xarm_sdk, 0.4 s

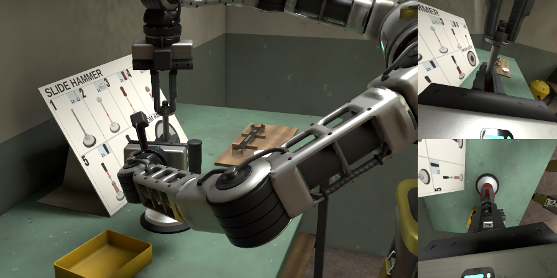R 500 -5 248, 0 0 -100, -96 -27 0, 18. L 501 -24 168, 8 -100 -2, -100 -8 0, 12. Base. Camera 176 963 546, 22 -91 -34, -97 -24 -1
right.set_servo_cartesian([499.6, -5.3, 247.8, 180.0, 0.1, -74.6])
right.set_gripper_position(142)
left.set_servo_cartesian([500.9, -24.2, 168.0, -169.3, -89.1, -96.3])
left.set_gripper_position(90)
base.move(0.0, 0.0, 0.0)

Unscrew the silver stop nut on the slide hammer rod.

right.set_servo_cartesian([501.5, -4.8, 247.3, 180.0, 0.1, -67.8])
right.set_gripper_position(63)
left.set_servo_cartesian([500.3, -22.5, 154.4, -181.6, -88.0, -83.9])
left.set_gripper_position(3)
base.move(0.1, 0.0, 0.0)
